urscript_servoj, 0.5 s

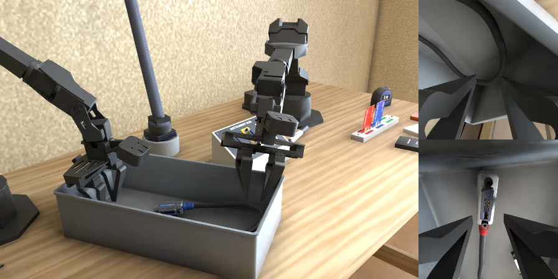R joints 50 -10 139 2 46 21, 224 -266 46, 5 10 -99, -47 88 7, 35. L joints 55 48 46 2 56 23, 441 -76 89, 27 -43 -86, 55 80 -23, 27. Camera 900 -549 475, -72 58 -39, 63 78 -2
servoj([0.8722, -0.1822, 2.4177, 0.0407, 0.8007, 0.3603]) # right
rq_move(120) # right
servoj([0.9527, 0.8407, 0.7958, 0.0352, 0.9725, 0.3999]) # left
rq_move(150) # left

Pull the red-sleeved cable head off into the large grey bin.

servoj([0.8744, -0.1822, 2.4178, 0.0399, 0.8028, 0.3556]) # right
servoj([0.9571, 0.8401, 0.7970, 0.0352, 0.9814, 0.3996]) # left
rq_move(146) # left
